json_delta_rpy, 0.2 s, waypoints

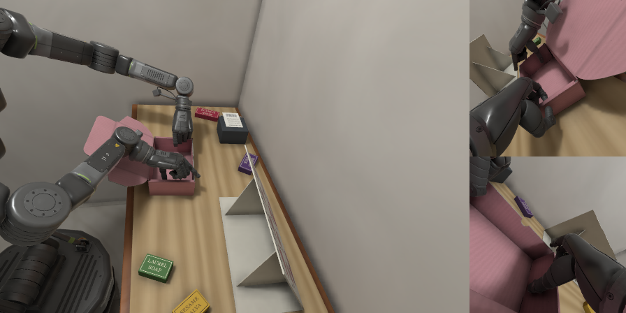R 529 127 70, 43 -17 -89, 90 19 40, 66, tips 25 -6 124, 15 105 124, 6 44 75, -10 40 66, -22 39 60. L 485 330 54, -1 -7 -100, -10 99 -6, 1, tips 19 -35 104, 19 -55 107, 7 -45 63, -10 -42 56, -22 -41 51. Base. Camera 576 -461 716, 14 75 -65, 98 -2 19

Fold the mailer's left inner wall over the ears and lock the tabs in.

{"right": {"position": {"x": 3.2, "y": -6.4, "z": -1.9}, "rotation": {"roll": -1.2, "pitch": 0.0, "yaw": 0.6}, "thumb": {"thumb_x": -13.0, "thumb_y": -1.0, "thumb_z": -1.0}, "index": {"index_x": -0.1, "index_y": 0.0, "index_z": 0.1}, "middle": {"middle_x": 0.0, "middle_y": 0.3, "middle_z": 0.6}, "ring": {"ring_x": 0.5, "ring_y": 0.4, "ring_z": -0.3}, "little": {"little_x": 0.2, "little_y": 0.0, "little_z": 0.0}}, "left": {"position": {"x": -3.3, "y": 3.6, "z": -13.7}, "rotation": {"roll": 0.5, "pitch": 0.7, "yaw": 0.1}, "grip": 0.00, "thumb": {"thumb_x": 0.2, "thumb_y": -9.7, "thumb_z": -6.1}, "index": {"index_x": 3.5, "index_y": 19.6, "index_z": -12.3}, "middle": {"middle_x": 0.0, "middle_y": 0.1, "middle_z": 0.2}, "ring": {"ring_x": -0.1, "ring_y": -0.3, "ring_z": -0.1}, "little": {"little_x": 0.4, "little_y": 0.0, "little_z": -0.1}}, "base": {"forward": 0.0, "left": 0.1, "turn_left": 0.0}}
